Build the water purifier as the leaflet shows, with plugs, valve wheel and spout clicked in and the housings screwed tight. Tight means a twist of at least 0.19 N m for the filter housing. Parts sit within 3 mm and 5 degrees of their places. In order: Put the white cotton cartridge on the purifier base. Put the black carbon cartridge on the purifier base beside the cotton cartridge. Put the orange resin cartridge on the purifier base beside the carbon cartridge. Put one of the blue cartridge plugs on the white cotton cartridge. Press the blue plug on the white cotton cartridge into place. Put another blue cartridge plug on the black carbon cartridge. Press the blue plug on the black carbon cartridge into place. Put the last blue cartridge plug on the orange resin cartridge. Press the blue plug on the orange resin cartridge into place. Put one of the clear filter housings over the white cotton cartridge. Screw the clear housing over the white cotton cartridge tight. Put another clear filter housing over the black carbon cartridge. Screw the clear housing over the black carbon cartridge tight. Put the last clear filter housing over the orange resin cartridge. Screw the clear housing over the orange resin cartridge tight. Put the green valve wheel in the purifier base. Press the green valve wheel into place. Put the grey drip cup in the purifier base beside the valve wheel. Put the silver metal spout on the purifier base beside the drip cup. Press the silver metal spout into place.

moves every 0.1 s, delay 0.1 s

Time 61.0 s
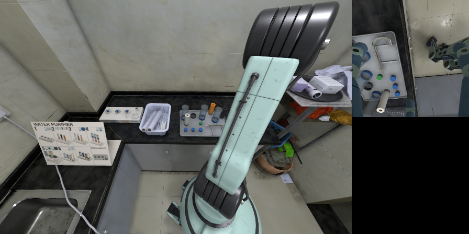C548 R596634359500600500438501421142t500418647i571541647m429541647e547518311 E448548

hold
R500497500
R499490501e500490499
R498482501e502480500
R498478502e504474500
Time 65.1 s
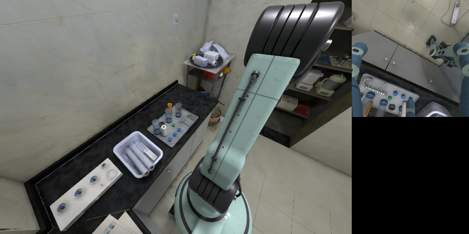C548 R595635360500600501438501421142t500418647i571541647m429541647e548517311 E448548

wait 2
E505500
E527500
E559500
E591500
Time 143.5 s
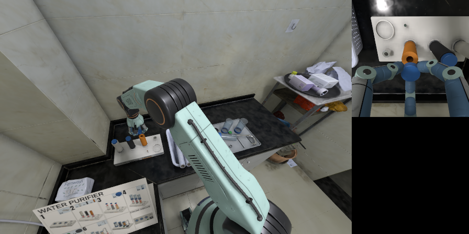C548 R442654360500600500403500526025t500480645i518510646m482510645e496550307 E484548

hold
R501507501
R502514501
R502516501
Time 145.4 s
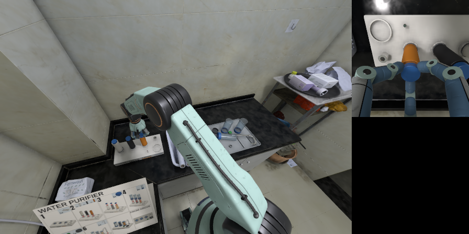C548 R442665361500600500403499526025t500480645i518510645m482510645e494555309 E484548

Rt500521489i473484482m527485483
Rt500508497i490494496m510494496
Rt500499500i501500500m499500500
Rt500497500i502501500m497501500
Rt500496500i503502500m497502500
hold
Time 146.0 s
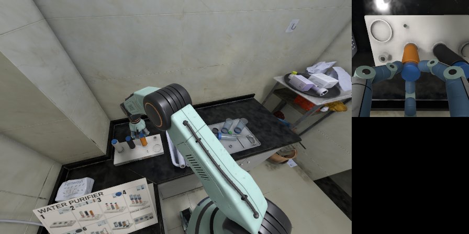C548 R443664361500600500403500526029t500478646i520511646m480511646e494555309 E484548

hold
Rt500498500i502501500m498501500
R500499500t500498500i502501500m498501500
R500494500t500497501m498501501
R500489500i502501501m498501501
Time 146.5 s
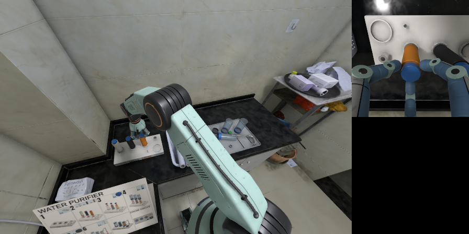C548 R443665361500600500403500526035t500474646i522513646m478513646e494555309 E484548

R500487499
R500488499
R500493500
hold
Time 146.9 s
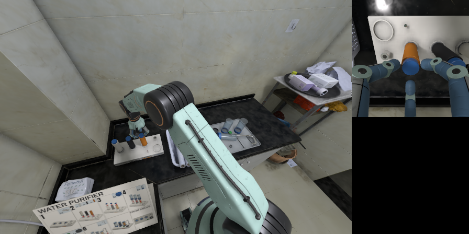C548 R443659360500600500403500526040t500472647i525514647m476514647e495552308 E484548

hold
Rt500506500i494497500m505497500
Rt500512500i489494500m511494500
Rt500512500i489494500m511494500
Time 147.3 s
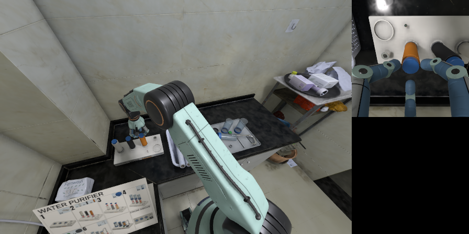C548 R443659360500600500403500526035t500475647i522513647m478513647e495552308 E484548

Rt500507500i494496499m506496499
Rt500509496i488493494m511493494
Rt500504500i496498500m504498500
Rt500509496i488493494m512493494
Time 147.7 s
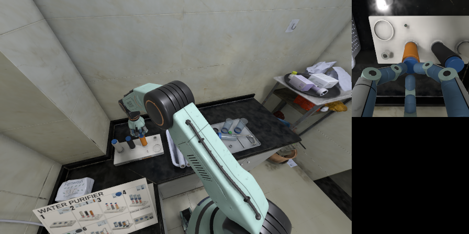C548 R443659360500600500403500526014t500485646i513507646m487507646e495552308 E484548

Rt500517490i479488484m521488484
Rt500503499i496498498m504498498
Rt500503499i494497498m505497498
Rt500495502i505503503m495503503
Rt500498501i501501501m498501501
Rt500497502i505503503m496503503
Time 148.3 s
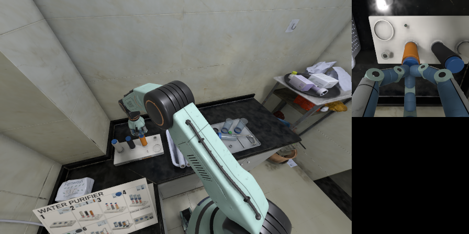C548 R443659360500600500403500526000t500491644i506503644m493503644e495552308 E484548

Ri503502502
R500501500
R500504500
R500507500
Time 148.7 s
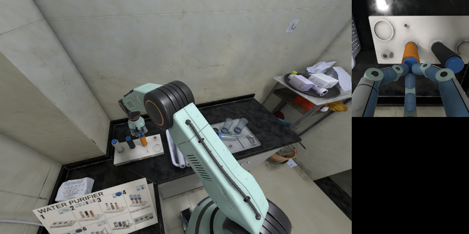C548 R443659360500600500403500526008t500488646i511506646m490506646e495552308 E484548

R500509500
R500509500
R500511499
R500513499
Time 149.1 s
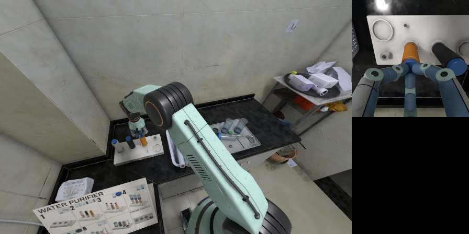C548 R442661361500600500403500526008t500488646i511506646m490506646e494553309 E484548

R500517499
R500520500i499500500m501500500
R500521500t500506498i492496496m508495496
Rt500512494i484491491m516491491
